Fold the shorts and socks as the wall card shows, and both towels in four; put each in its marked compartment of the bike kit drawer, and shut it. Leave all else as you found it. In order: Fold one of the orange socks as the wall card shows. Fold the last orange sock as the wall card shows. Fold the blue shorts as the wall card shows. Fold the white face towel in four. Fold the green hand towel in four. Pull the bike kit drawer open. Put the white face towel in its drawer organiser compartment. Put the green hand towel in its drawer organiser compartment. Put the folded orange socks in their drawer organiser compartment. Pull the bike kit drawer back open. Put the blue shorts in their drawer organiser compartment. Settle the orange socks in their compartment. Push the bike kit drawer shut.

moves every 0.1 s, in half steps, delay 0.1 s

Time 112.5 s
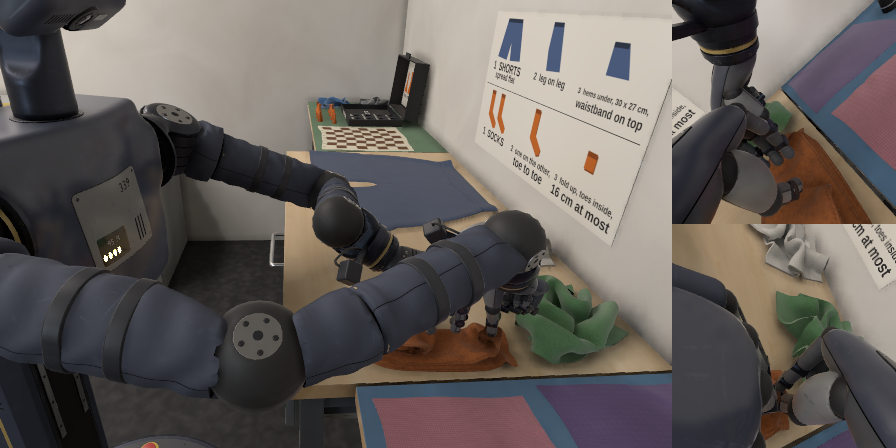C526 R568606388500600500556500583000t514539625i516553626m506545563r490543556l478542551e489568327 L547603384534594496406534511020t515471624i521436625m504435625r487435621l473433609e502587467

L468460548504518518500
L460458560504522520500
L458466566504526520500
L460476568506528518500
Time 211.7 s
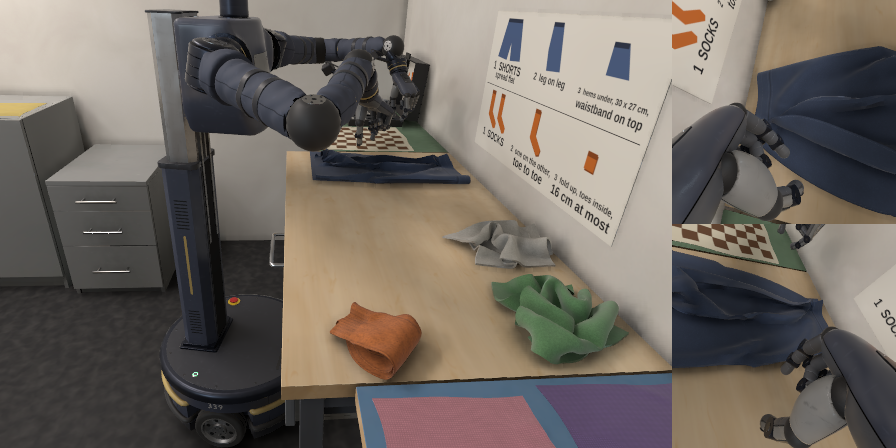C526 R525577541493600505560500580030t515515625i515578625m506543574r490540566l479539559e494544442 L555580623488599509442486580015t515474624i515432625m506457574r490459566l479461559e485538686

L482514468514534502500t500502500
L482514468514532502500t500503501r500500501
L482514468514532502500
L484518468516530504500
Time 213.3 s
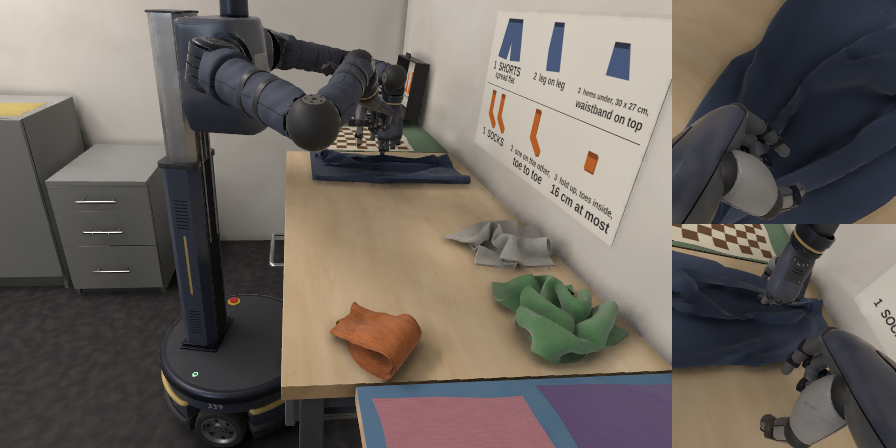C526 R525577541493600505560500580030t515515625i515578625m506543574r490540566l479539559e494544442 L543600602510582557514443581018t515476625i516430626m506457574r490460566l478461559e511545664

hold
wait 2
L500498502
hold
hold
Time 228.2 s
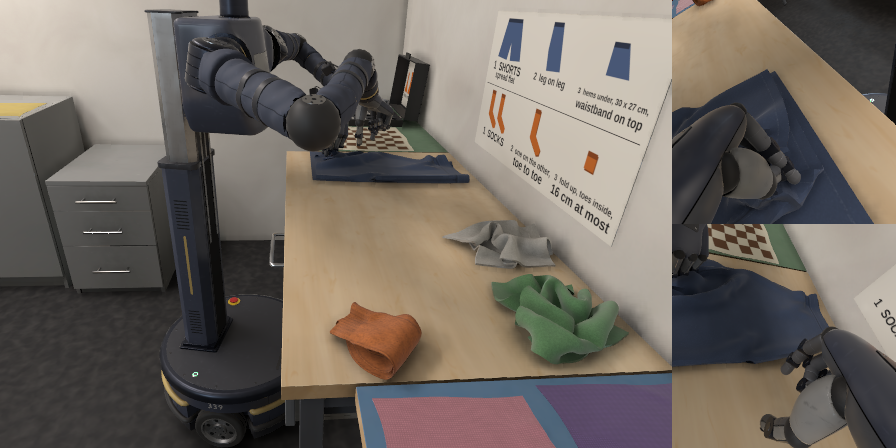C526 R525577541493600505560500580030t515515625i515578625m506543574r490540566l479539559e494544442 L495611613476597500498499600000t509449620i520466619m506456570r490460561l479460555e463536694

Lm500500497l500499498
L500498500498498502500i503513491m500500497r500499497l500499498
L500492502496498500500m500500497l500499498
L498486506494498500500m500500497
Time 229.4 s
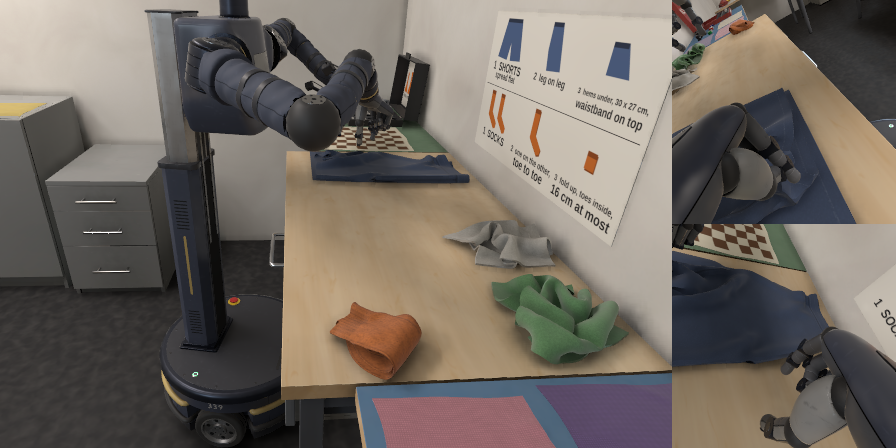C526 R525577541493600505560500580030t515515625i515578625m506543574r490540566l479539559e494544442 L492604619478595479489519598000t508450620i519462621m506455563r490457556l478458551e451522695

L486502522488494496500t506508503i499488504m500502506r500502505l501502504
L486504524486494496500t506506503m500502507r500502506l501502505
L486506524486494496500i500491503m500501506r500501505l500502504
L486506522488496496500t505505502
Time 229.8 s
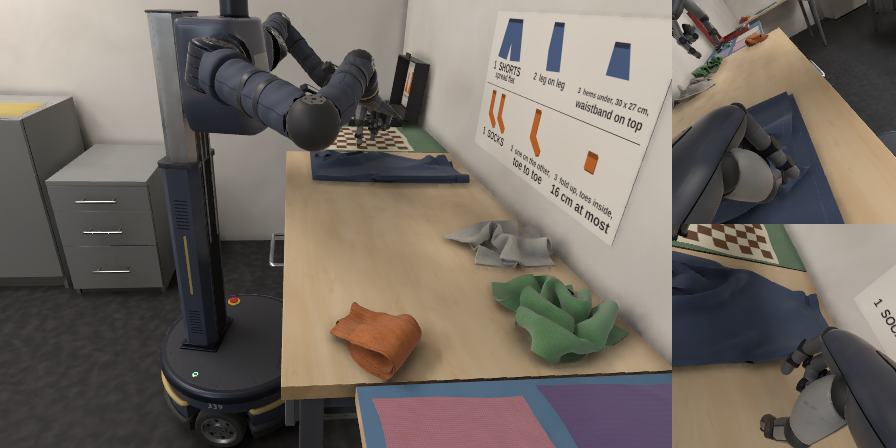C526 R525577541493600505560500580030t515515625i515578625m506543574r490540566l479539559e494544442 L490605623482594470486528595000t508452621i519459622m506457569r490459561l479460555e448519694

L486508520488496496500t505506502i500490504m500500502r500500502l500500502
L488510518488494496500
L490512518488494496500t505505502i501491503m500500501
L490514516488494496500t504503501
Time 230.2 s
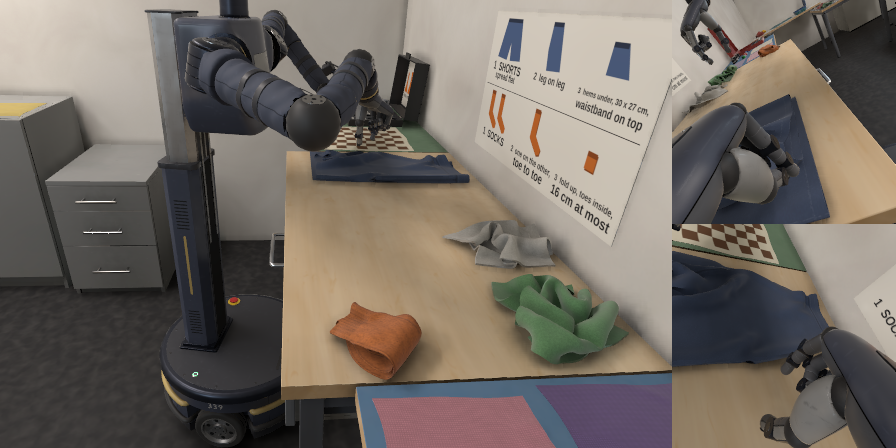C526 R525577541493600505560500580030t515515625i515578625m506543574r490540566l479539559e494544442 L487606627486591460483537591000t508454621i519457623m506457572r490459564l478460558e444517694

L490516514490496496500i501494502l501500499e490510502
L492518512492496496500m500500499r500500499e490518502
L494514508492496498500i501494502e492516502
L496510504m500500498r500500498l500500499e490514502
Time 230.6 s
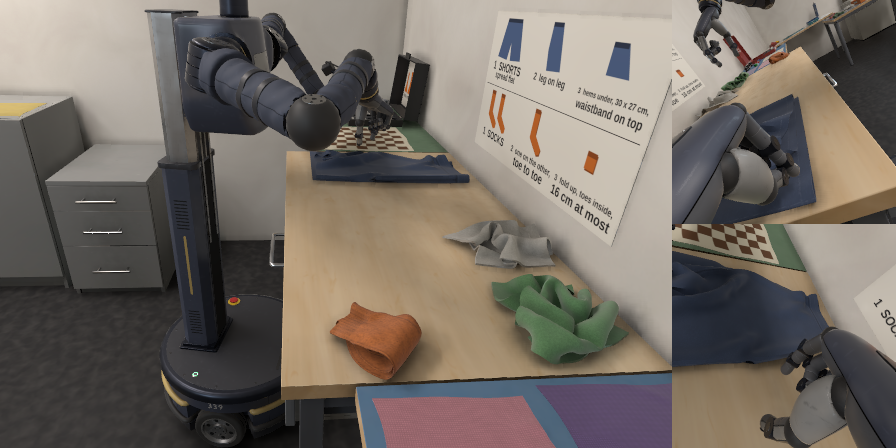C526 R525577541493600505560500580030t515515625i515578625m506543574r490540566l479539559e494544442 L486610630490588453481544588000t509454621i520457623m506457572r490459563l479460557e443519694

L498504502498500500500t503503501l500500499
Lm500499498l500500499
Lr500500499l500500499
Li501493503
L502498500t502503501i502492503
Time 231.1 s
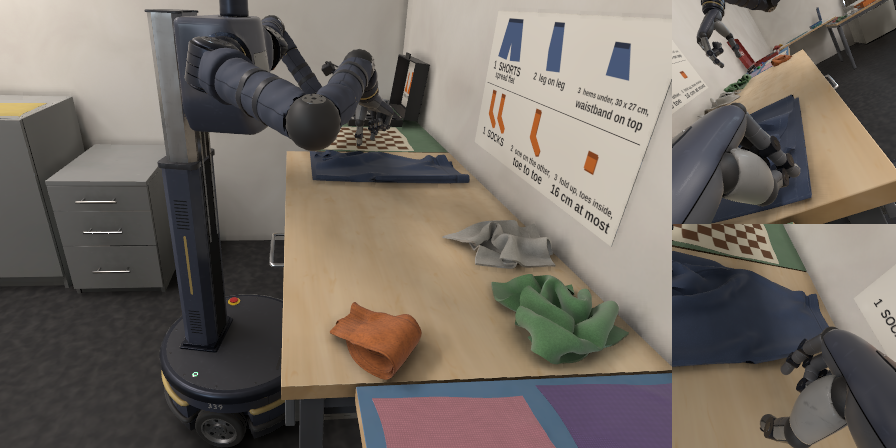C526 R525577541493600505560500580030t515515625i515578625m506543574r490540566l479539559e494544442 L485611630490587452480546587000t509454621i520458622m506456569r490459562l479460556e442522694

L504490498504502500500t502512503i501485505m500501501r500500501l500500501
L508482498510504502500t500524503i500474505m500501504r500500502l501501502
L512474496514504504500t500528502i499471503m500500505l501501503
L516470492514506506500t502520500i498478500m500500504r500500502
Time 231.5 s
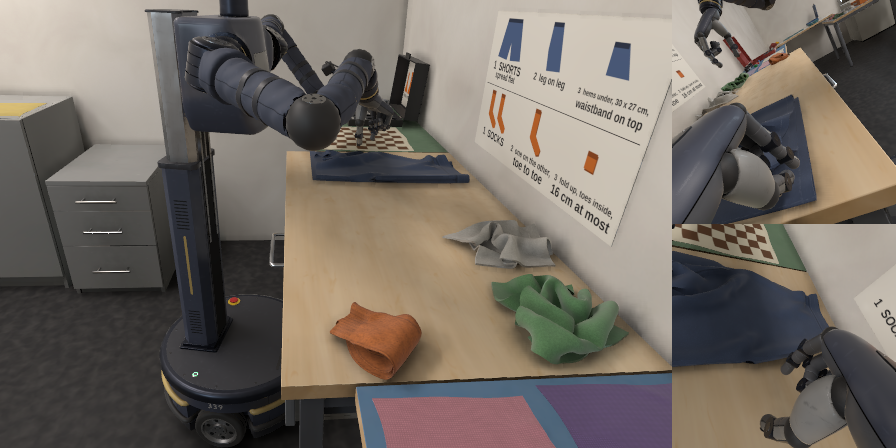C526 R525577541493600505560500580030t515515625i515578625m506543574r490540566l479539559e494544442 L486609630489589455481543588000t510465623i521444627m506457570r490459562l479461557e441520694

L518472492516506506500t503510500i499487498r500500502l500500502
L520476492518506504500t503502500i498495498r500500502
L522478490518508504500r500500502
L524482488518508504500t501499500i497501499
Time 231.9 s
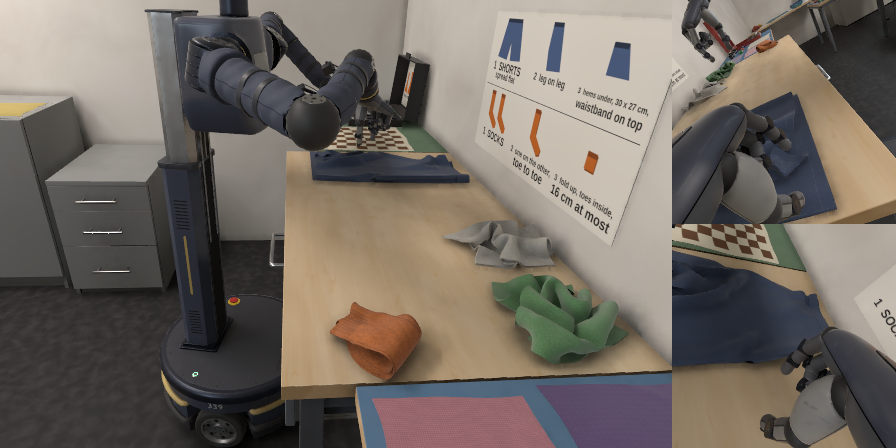C526 R525577541493600505560500580030t515515625i515578625m506543574r490540566l479539559e494544442 L490603629484593467484531594030t512484624i519422627m506457574r490460565l479461559e441518694

L526484486518508504500t501499500
L528484486518510504500
L528486484520510504500t501500501i499500500
L530490484520508504500
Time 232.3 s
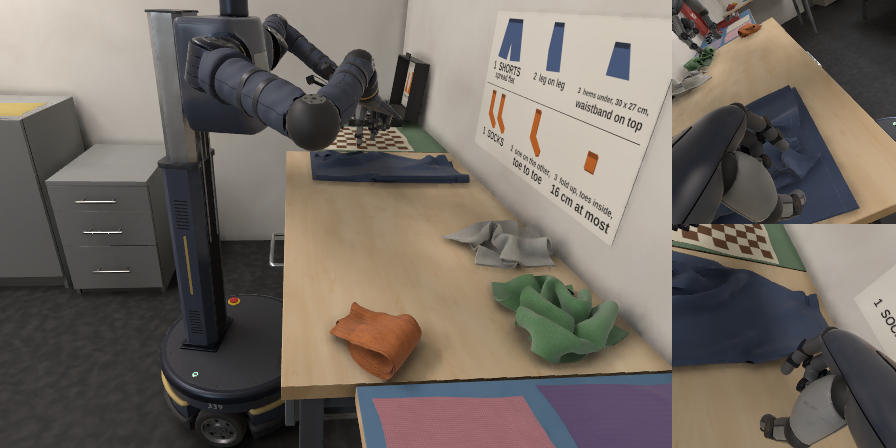C526 R525577541493600505560500580030t515515625i515578625m506543574r490540566l479539559e494544442 L495599627479596481490517598028t513483624i516423626m506457574r490460566l479461559e446521695

L530492484518508504500t502499501i499501500
L528494486514506502500i499501499
L520496490512506502500
L514498492508504502500
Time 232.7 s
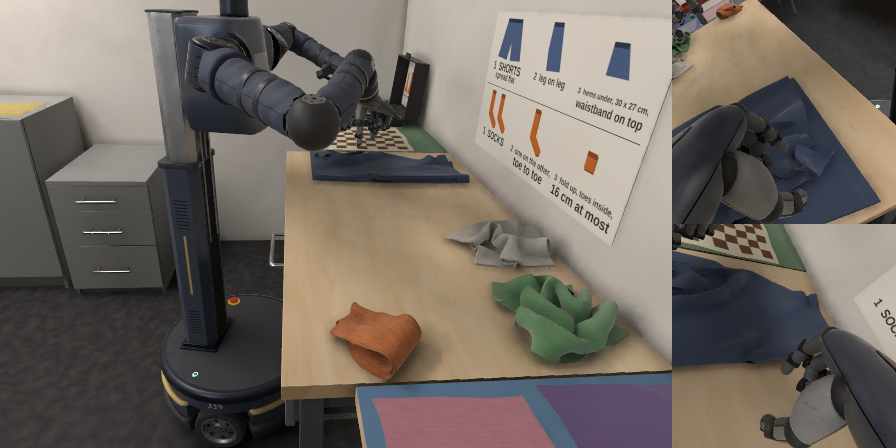C526 R525577541493600505560500580030t515515625i515578625m506543574r490540566l479539559e494544442 L502598624476597496495503600027t515483625i515424626m506457574r490460566l479461559e455527695

hold
hold
hold
L498502496506496500500t500495500i500504501
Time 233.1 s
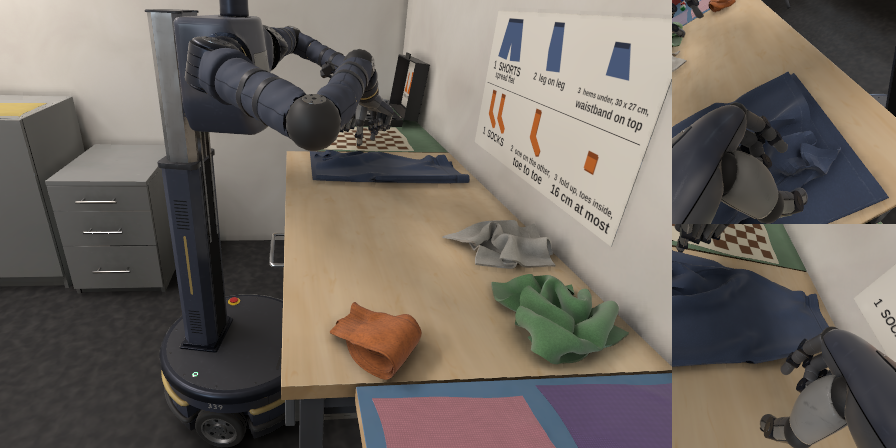C526 R525577541493600505560500580030t515515625i515578625m506543574r490540566l479539559e494544442 L503597623475597500497500600027t515482625i515424625m506457574r490460566l479461559e459530695

L496504490512490502500
L494506482520484502500t500495500i500505500
L494508478526480502500t500496499i500504499
L494508476526478502500t500492498i501509498m500500498r500500498l500500498
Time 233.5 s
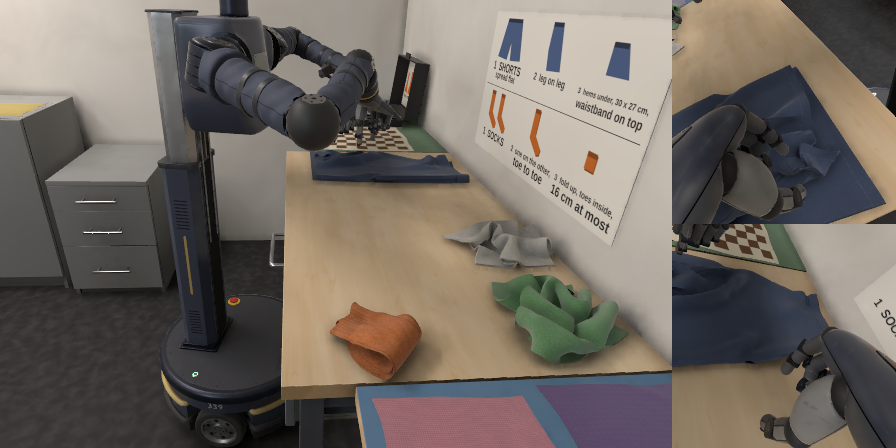C526 R525577541493600505560500580030t515515625i515578625m506543574r490540566l479539559e494544442 L502599621474596508488488599020t515477625i515428626m506457574r490460566l479461559e461532694

L496508476526478502500t499500500i500501500m500499500r500501500l501500500
L496508476528478502500m500500501r500500501l500500501
L494508476528476504500m500500501r500500501l500500501
L494508478526476504500t500501500
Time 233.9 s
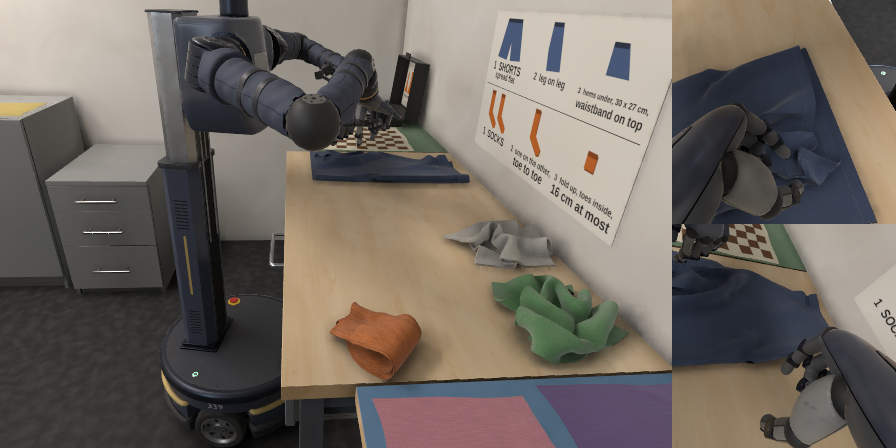C526 R525577541493600505560500580030t515515625i515578625m506543574r490540566l479539559e494544442 L501600617471593521475471592016t515475624i515431625m506456574r490460566l479461559e466536693

L496508478526478502500
L496508478526480500500
L496506480522482502500
L498506486516484502500
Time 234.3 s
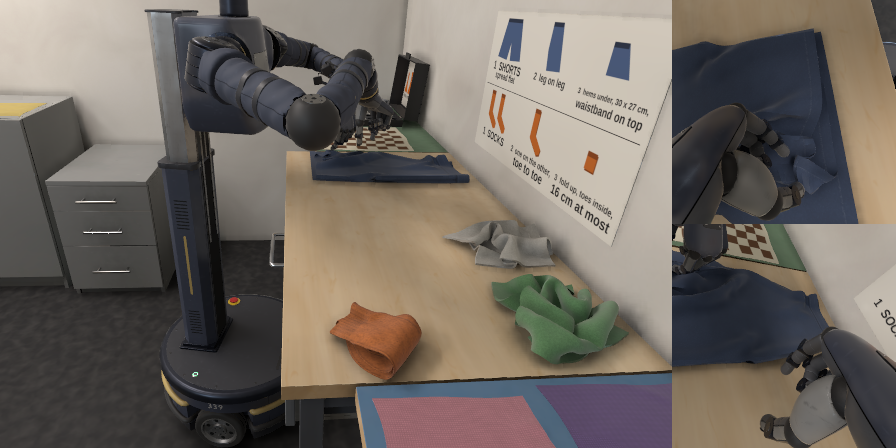C526 R525577541493600505560500580030t515515625i515578625m506543574r490540566l479539559e494544442 L500602612464586535459452578018t515476624i515430625m506457574r490460566l479461560e480545688

L498504490512490500500
L498502494508496500500
hold
hold
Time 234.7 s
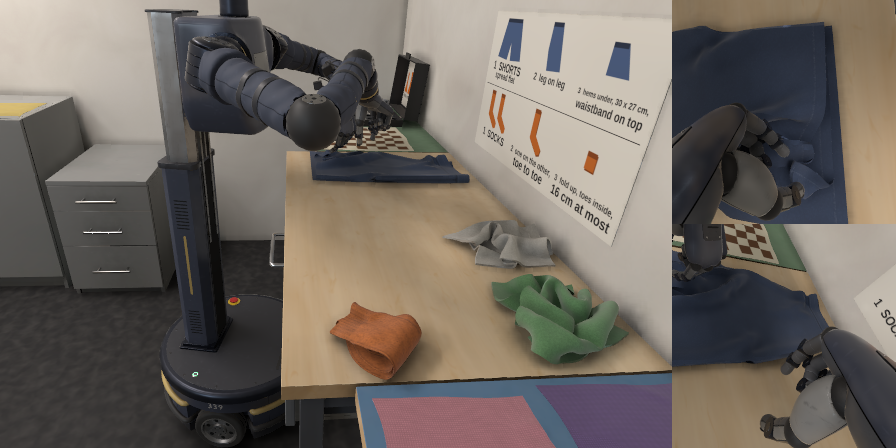C526 R525577541493600505560500580030t515515625i515578625m506543574r490540566l479539559e494544442 L499602610461583539455446571018t515476624i515430625m506457574r490460566l479461560e484548685

hold
L498504502
L498510502
L498516500
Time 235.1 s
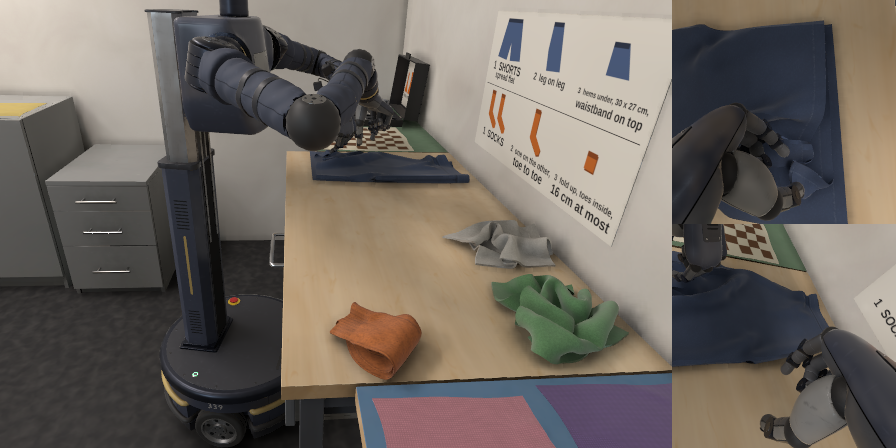C526 R525577541493600505560500580030t515515625i515578625m506543574r490540566l479539559e494544442 L499603611461583539455445571018t515476624i515430625m506457574r490460566l479461560e484548685

L500520500
L500520500
L498516502
L498514502
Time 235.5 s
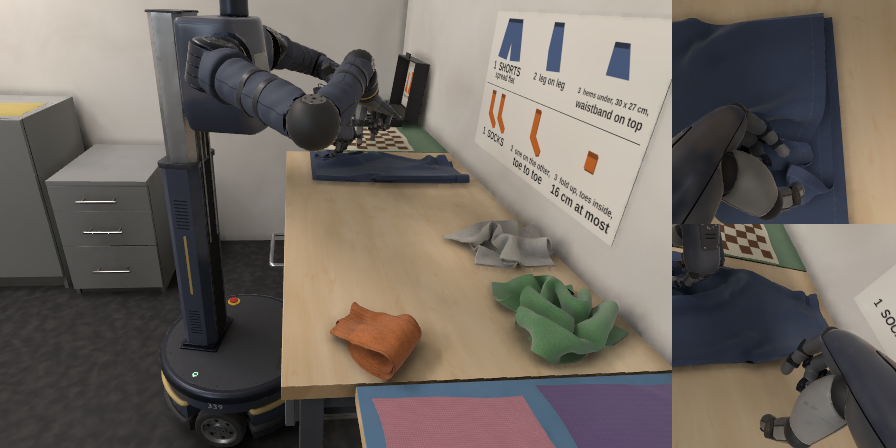C526 R525577541493600505560500580030t515515625i515578625m506543574r490540566l479539559e494544442 L499607611461583539455445571018t515476624i515430625m506457574r490460566l479461560e483549685

L498512504
L496510504
L496506504
L496504504
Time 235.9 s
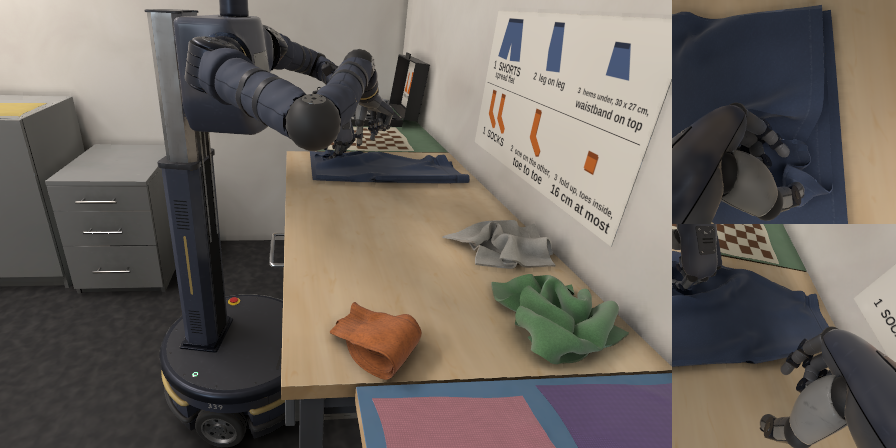C526 R525577541493600505560500580030t515515625i515578625m506543574r490540566l479539559e494544442 L499610611461583539455445571018t515476624i515430625m506457574r490460566l479461560e482549686

L494504508
L492502510
L490502512
L492500510
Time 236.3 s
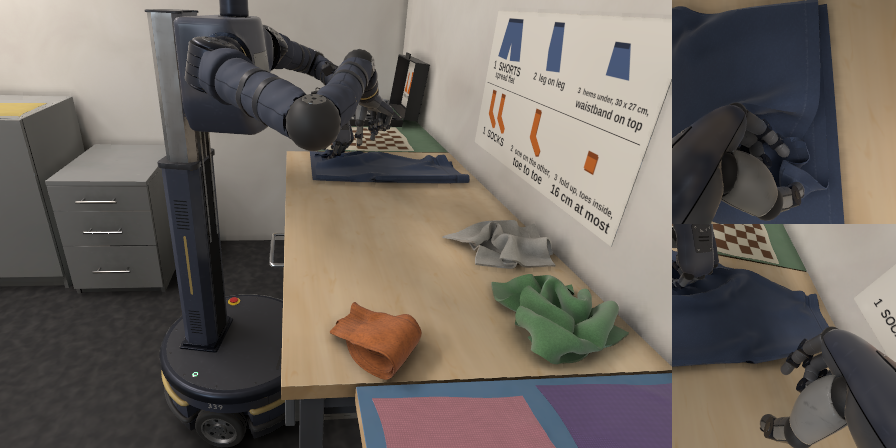C526 R525577541493600505560500580030t515515625i515578625m506543574r490540566l479539559e494544442 L497610613461583539455446571018t515476624i515430625m506457574r490460566l479461560e480548687

L494500506
L498500504
Li499500500
hold
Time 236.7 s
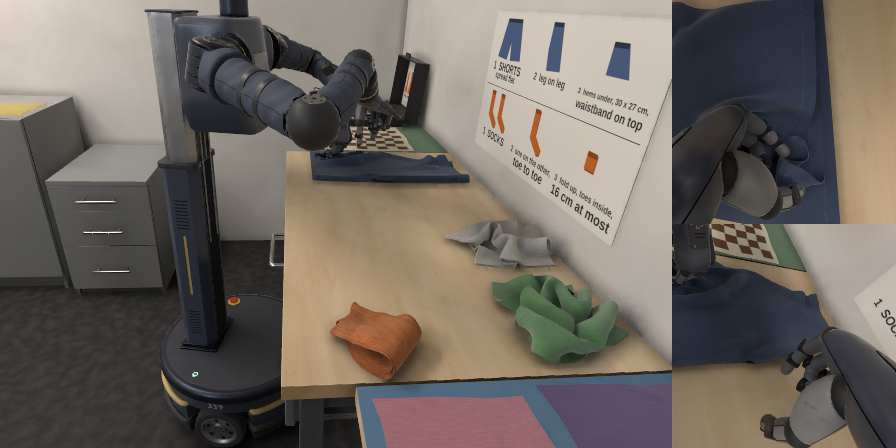C526 R525577541493600505560500580030t515515625i515578625m506543574r490540566l479539559e494544442 L496610615461583539455445571018t515476624i515430625m506457574r490460566l479461560e478547688

hold
L498500500t500495500i500505500
L498500502
L498500504i500505500
L496500504t500496500i500506500
Lt500496500i501505500
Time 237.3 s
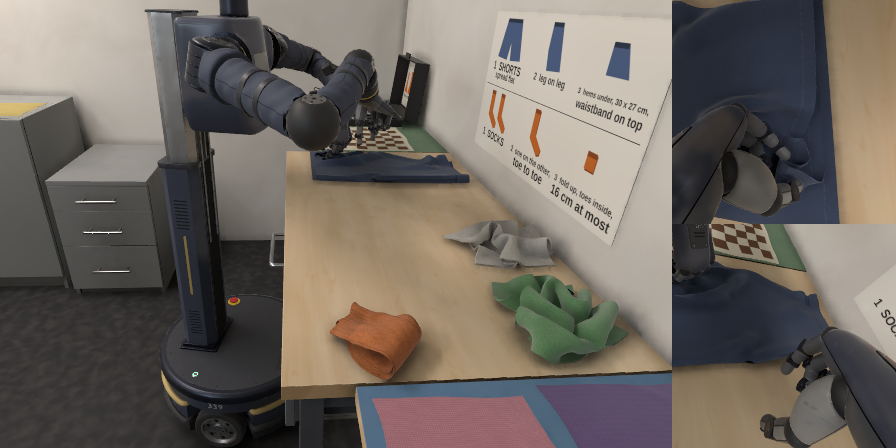C526 R525577541493600505560500580030t515515625i515578625m506543574r490540566l479539559e494544442 L496610615461583539455445571011t515471624i515435625m506457574r490460566l479461560e478547688

Li501506500
Lt500496500i501506500
Lt500496500i500505500
Lt500496500i500506500
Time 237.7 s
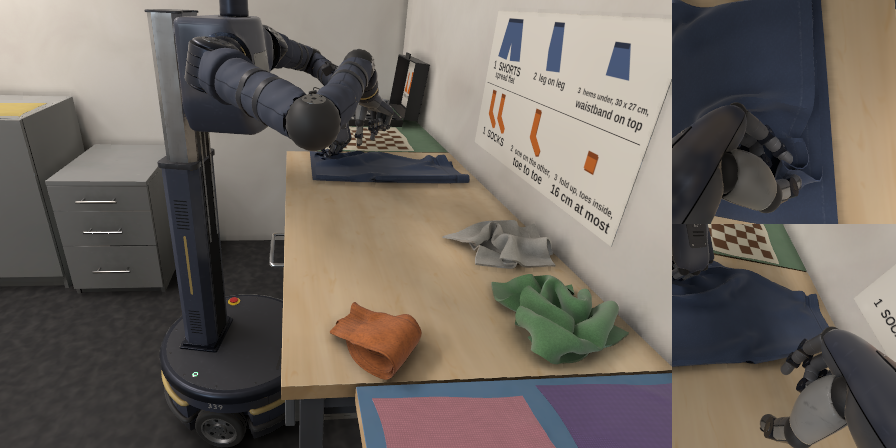C526 R525577541493600505560500580030t515515625i515578625m506543574r490540566l479539559e494544442 L496610615461583539455445571003t515467624i516441626m506457574r490460566l479461560e477546688

Lt500496500i501506500
Lt500496500i501506499
Lt500495500i501507498
Lt500494500i501506498
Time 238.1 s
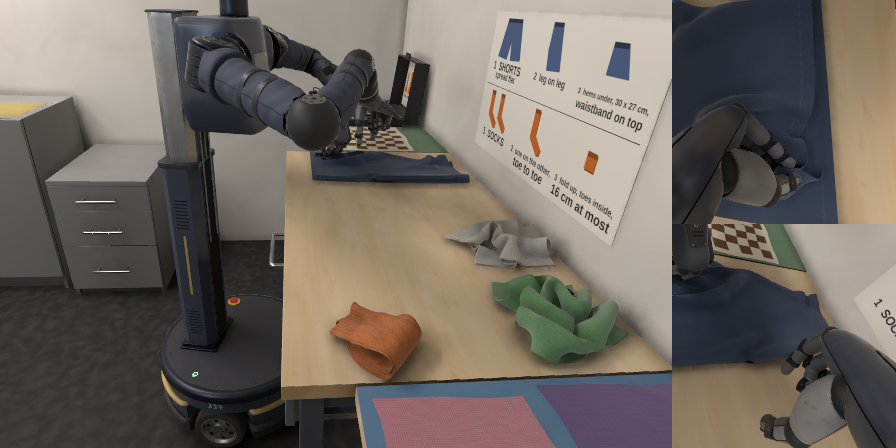C526 R525577541493600505560500580030t515515625i515578625m506543574r490540566l479539559e494544442 L496610615461583539455445571000t515464625i517447626m506457574r490460566l479461560e477546688

Lt500493499
Li501504499
Lt501489496i502510497m500500498r500500498l500500499
Lt501484494i502515494m500500497r500500497l501500497
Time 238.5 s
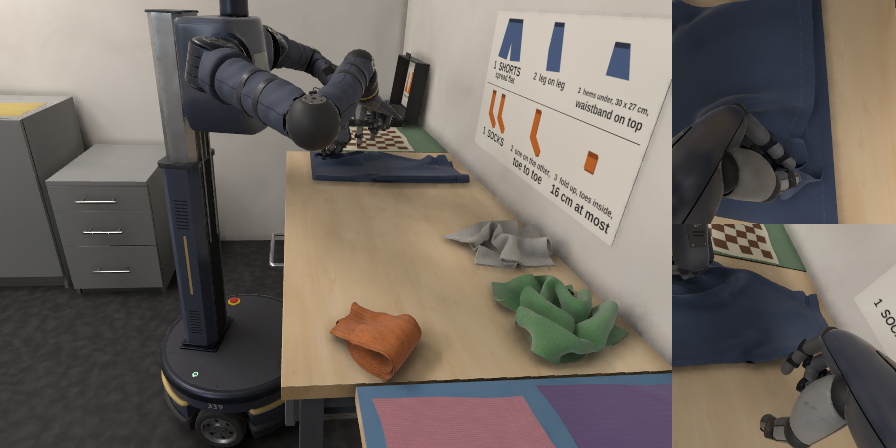C526 R525577541493600505560500580030t515515625i515578625m506543574r490540566l479539559e494544442 L496610615461583539455445571000t515463626i517447626m506457574r490460566l479461560e477546688

Lt501483494i502516494m500500497r500500497
Lm500500497r500500497l501499497
Lm500500497r500500497l501499497
Lm500500497r500500497
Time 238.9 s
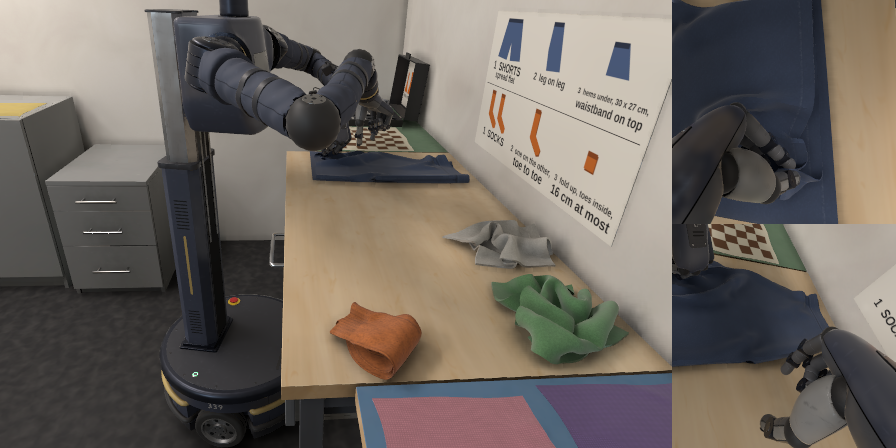C526 R525577541493600505560500580030t515515625i515578625m506543574r490540566l479539559e494544442 L496610615461583539455445571000t515463625i516448626m506457571r490460563l479461557e477546688

L500498502496500500500m500500497r500500497l500500498
L498492504490498498500m500500497r500500497l500500498
L496488506484498496500m500500497l500500498
L492484510478498492500m500500497r500499498l500499498
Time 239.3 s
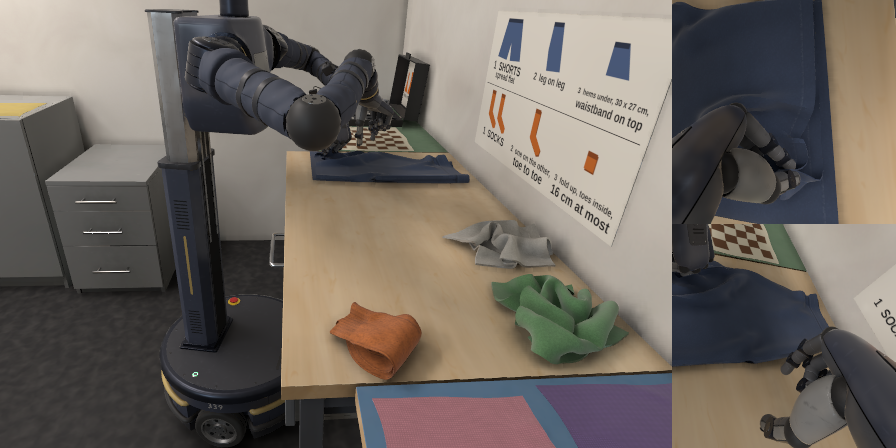C526 R525577541493600505560500580030t515515625i515578625m506543574r490540566l479539559e494544442 L496610616461585536454448572000t515463625i517449626m506456567r490460559l479460553e475544690

L492482514472498490500
L492482514470498490500m500499498
L490484514470500492500r499499499l500499499
L490488516470500492500m500499499
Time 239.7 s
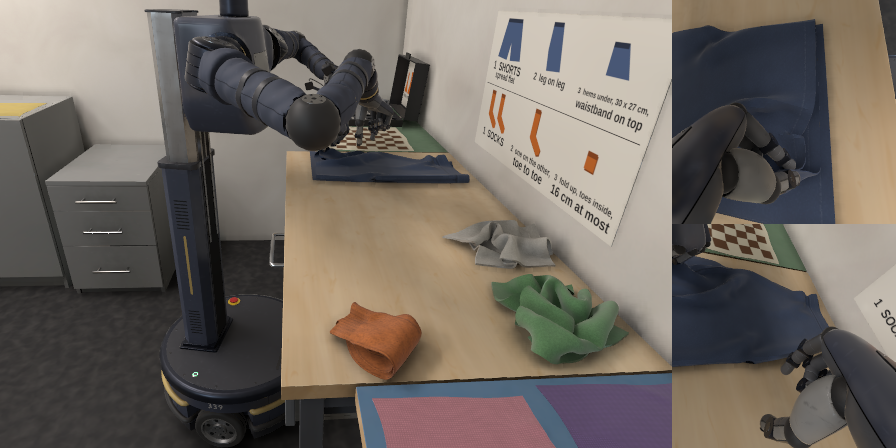C526 R525577541493600505560500580030t515515625i515578625m506543574r490540566l479539559e494544442 L494606617466592519451466580000t515463625i517448626m506456564r490459557l479459552e460532694

L490494518470496490500r499499499
L488498520470494490500r500498499
L486500522472494490500e442460492
L486502524472492490500
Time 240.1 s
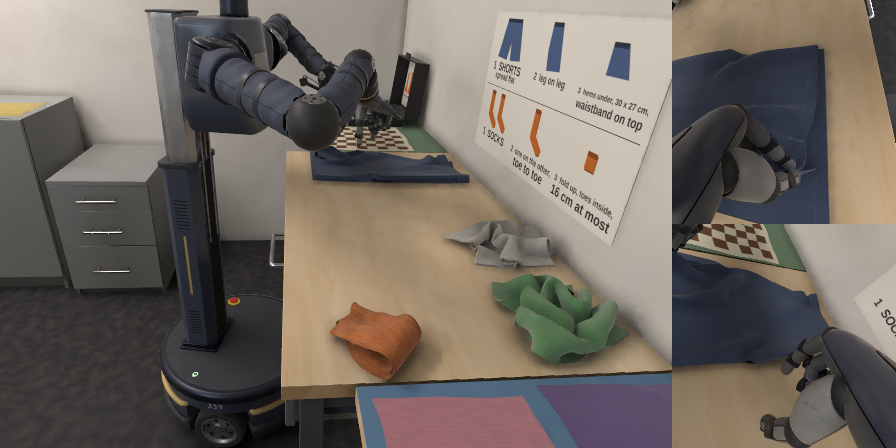C526 R525577541493600505560500580030t515515625i515578625m506543574r490540566l479539559e494544442 L492605620473596497448488584000t515463625i517448626m506455563r490458556l478458551e447519694

L484502524472492490500
L484502526472492492500
L484504526472492490500
L482506524472492490500
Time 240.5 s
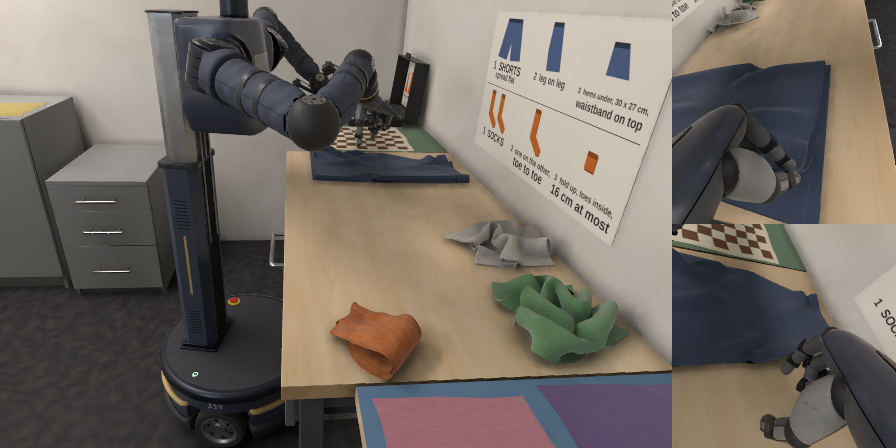C526 R525577541493600505560500580030t515515625i515578625m506543574r490540566l479539559e494544442 L489605625480595475442509581000t515463625i517448626m506455563r490457556l478458551e434515692

L482508522476492490500
L486512520480492490500e450534490
L486516520484494490500e456544488
L486520518486496490500e462538490
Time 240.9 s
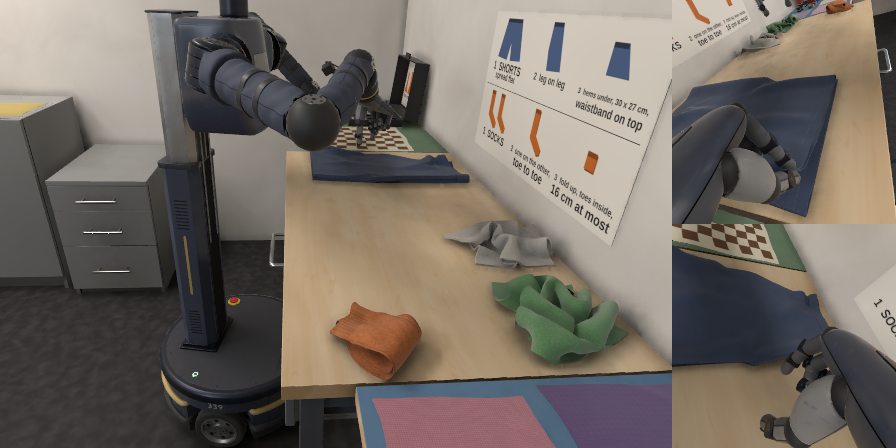C526 R525577541493600505560500580030t515515625i515578625m506543574r490540566l479539559e494544442 L486607629490590457438528573000t515463625i517448626m506455563r490457556l478458551e423521690

L488520514488496492500e474532492
L492516510492496496500e476528492
L496510506496498498500
L498504502498500498500
